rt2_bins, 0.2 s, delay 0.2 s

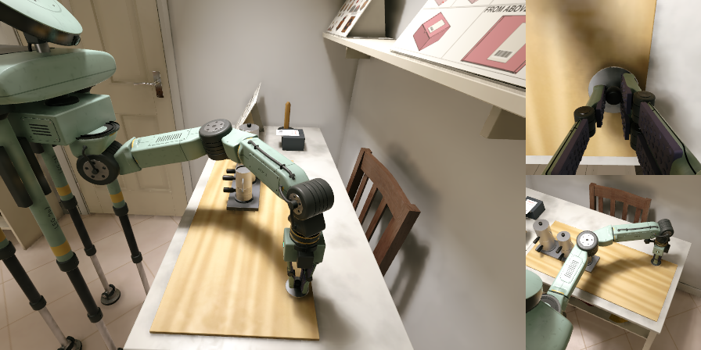R 837 -191 39, 0 0 -100, 99 15 0, 16. Base. Camera 809 -613 584, -13 85 -52, 99 17 3

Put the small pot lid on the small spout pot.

0 116 146 150 128 128 128 239 128 128 128
